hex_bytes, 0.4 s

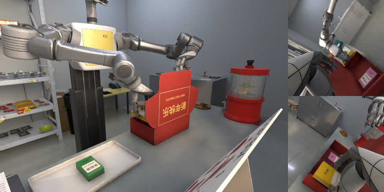R -8 250 663, -1 100 0, 73 0 68, 41, tips 14 21 134, 25 78 135, 6 78 135, -12 78 131. L 204 115 822, 3 91 -41, 77 24 59, 79, tips 11 -4 134, 25 -98 135, 6 -99 135, -12 -99 131. Base. Camera 1165, 0 25 97, 100 0 0

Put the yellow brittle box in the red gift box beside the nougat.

799B0C84D7FE7F880EBFA80080080080080080080080080080080080080280D7FD8008008003C3800800800800800800800800800800800800800800800
